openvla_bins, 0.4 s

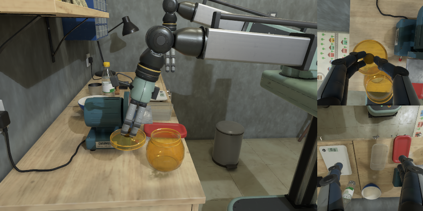R 42 -179 952, -2 93 37, 7 37 -93, 126, tips 0 -75 146, 12 74 147, -12 74 147. L -81 62 576, -33 89 31, -8 -35 93, 14, tips 0 15 145, 12 -17 146, -12 -15 146. Camera 418, 2 -93 -37

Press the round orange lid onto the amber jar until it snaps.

128 128 128 128 128 128 255 128 128 128 128 128 128 128 128 128 177 120 149 130 134 113 0 128 126 126 128 130 127 128 130 126
